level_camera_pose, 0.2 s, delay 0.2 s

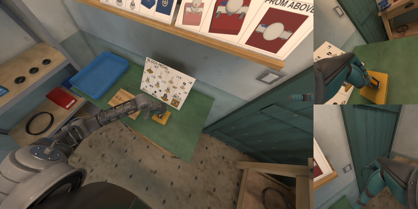R 415 233 133, 0 82 57, 100 0 -1, 96, tips 15 -12 123, 21 106 124, 4 106 125, -13 107 122. L 26 704 274, 0 100 0, -97 0 -24, 2, tips 16 -35 124, 16 -60 124, 7 -45 63, -10 -43 56. Base. Head 31 64. Camera 845, 0 90 44, 100 0 0
R604558283500582557600500499096t500500500i500500500m500500500r500500500 L506676318500600500403500476002t500500500i500500500m500500500r500500500 B500500500 E500500

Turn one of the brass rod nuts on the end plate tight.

L506676319500600500407500463000t500499500i500502499
